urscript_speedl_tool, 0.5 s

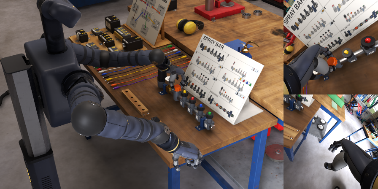R 113 1003 1043, 0 100 1, 96 0 28, 48, tips 15 15 125, 24 78 125, 6 78 126, -10 40 66, -21 39 59. L 124 1038 1635, -1 100 0, -85 0 -52, 28, tips 15 -25 124, 24 -68 125, 6 -68 125, -11 -43 56, -22 -41 51. Base. Camera 1985, -3 55 84, 100 5 0

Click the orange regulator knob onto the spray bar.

speedl(in_tool([0.000, 0.000, 0.000, 0.00, 0.00, 0.00]), a=5) # right
rq_move(129) # right
set_thumb([0.000, 0.000, 0.000]) # right
set_index([0.000, 0.000, 0.000]) # right
set_middle([0.000, 0.000, 0.000]) # right
set_ring([0.000, 0.000, 0.000]) # right
set_little([0.000, 0.000, 0.000]) # right
speedl(in_tool([0.000, -0.001, 0.021, 0.00, 0.00, 0.00]), a=5) # left
rq_move(221) # left
set_thumb([0.000, 0.000, 0.000]) # left
set_index([0.000, 0.000, 0.000]) # left
set_middle([0.000, 0.000, 0.000]) # left
set_ring([0.000, 0.000, 0.000]) # left
set_little([0.000, 0.000, 0.000]) # left
set_base([0.000, 0.000, 0.000])
